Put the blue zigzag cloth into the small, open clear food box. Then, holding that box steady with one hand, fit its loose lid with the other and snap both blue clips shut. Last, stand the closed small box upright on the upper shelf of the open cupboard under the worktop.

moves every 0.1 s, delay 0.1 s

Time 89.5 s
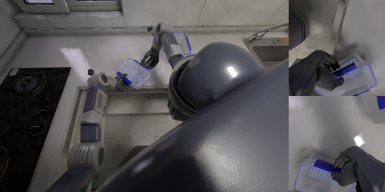C560 R499648393427552455544585528012t515532623i520555623m504565626r487566622l473561609e545608332 L471651368556528578516404522027t515474625i521433625m504432626r487432621l473430610e454611256

R501498499504500491500t502518494i500496499m500492497 Lt501498499
Rm500491497
R501502499500500498500t501514496i500499500m500496499r500499500 Lm500500499
Rt502515495i500499500m500495498r500499500
Rt502516495r500499500 Lt500497499
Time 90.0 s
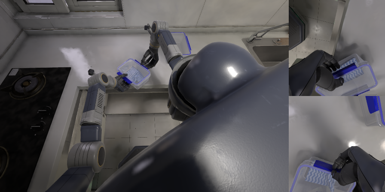C560 R499647393433562459553578533006t515535623i521551622m504561625r488563621l473561609e545608332 L471651368556528578516404522027t515475625i521433625m504432626r487432621l473430610e455611256

Rt502514495i500501500m500497498l499501500
R501501498t501503499i500510502m500504500r500506500l499507501 Lt500496499
Rt500488501i500521503m500512500r500511501l499514501
R500501499t500482501i500523502m500516501r500514501l500515500
R499501499499499502500t499482501i500516501
R497500500496497507500t499487500m500506500r500505500l500505499
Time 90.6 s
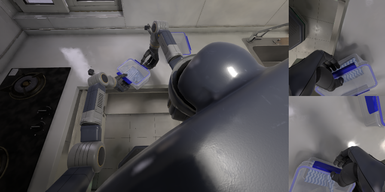C560 R499647393433562459553578532028t515527624i521569625m504570625r487572622l472574610e545608332 L471651368556528578516404522027t515474624i521433625m504432625r487432621l473430610e454611256

R497501501493496510500t500496500l500502500
R498502501492495512500 Lt501497499
R498503501492496513500t500502500
R498503500492498512500
R499503498492500511500
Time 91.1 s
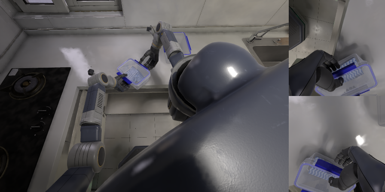C560 R498648394427543447535590525045t515516624i521576625m504576625r487577622l472579609e543603336 L471651368556528578516404522027t515474624i521433625m504432625r487432621l473430610e454611256

R500503498492500511500
R499502498494500509500 Lt501496500
R498501496496500505500
R497500494498500503500
R497499495
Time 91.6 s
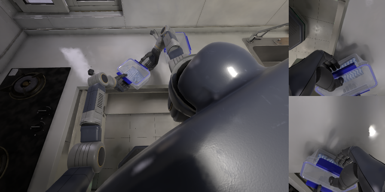C560 R497649393421522443518598513044t515517624i521576625m504576625r487577622l472579609e540598341 L471651368556528578516404522026t515474624i521433625m504432625r487432621l473430610e454611256

R498499496
hold
hold
Rt500503500i500497500m500497500r500496500l500497500
Rt500511500i500489500m500489500r500488500l500489500
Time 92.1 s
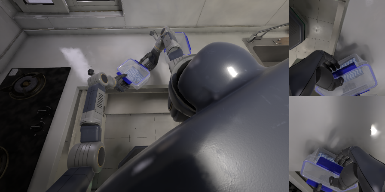C560 R496649392421521443517598512043t515517624i521576625m504576625r487576622l472578609e540599340 L471651368556528578516404522026t515474624i521433625m504432625r487432621l473430610e454611256

Rt500512500i500488500r500488500l500489500
Rt500511500i500488500m500488500r500489500l500489500 Lm500501501
Rt501502500i500500499m500501500r500498500l500497500
R499499497500501500500t502513496i500497498m500499499
Rt503528490i500490496m500496498l500502500
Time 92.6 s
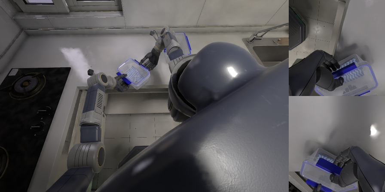C560 R496649392421521443517598513027t514524625i521565625m504568625r487565622l472566609e540599340 L471651367556528578517404523026t515474625i521433625m504433625r487432621l473430610e454611256

R499499498t504535485i500483494m500492496
R498499498500500499500t504531487r500497499 Lt501496499
Rt504532486i499478492m500490497r500491498l500497499
R499500498t504531487m501491498
hold
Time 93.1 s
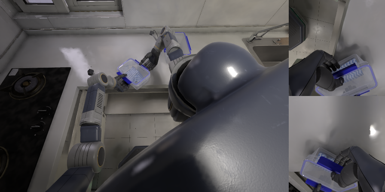C560 R496649392421522443518598513020t515530623i521565625m504566624r487566622l473567609e540600340 L471651368556528578517404523027t515474625i521433625m504433625r487432621l473430610e454611256

Rt504532486m501493498r501492497 Lm500499500
hold
R499499498500501499500 Lt500495499
R499499499502501496500
R499498499505501493500
